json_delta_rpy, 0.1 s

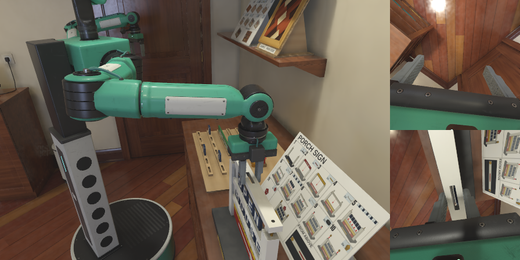R 88 -806 288, 0 0 -100, 82 -57 0, 29. L 477 375 434, 0 0 -100, 0 100 0, 110. Base. Camera -369 -1130 705, 58 68 -44, 74 -67 -5

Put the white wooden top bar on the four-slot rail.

{"right": {"position": {"x": -0.4, "y": -0.5, "z": -2.1}, "grip": 0.00}}
